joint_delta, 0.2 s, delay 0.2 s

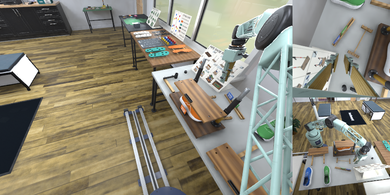R joints -13 60 52 -10 77 -50, 1010 177 165, -9 -19 -98, -91 41 0, 26. Torso joints 23. Base. Head 37 48. Camera 42 258 731, 53 41 -74, 61 -80 0

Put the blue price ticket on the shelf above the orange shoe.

R556479587559395593500 B500500500 E500500
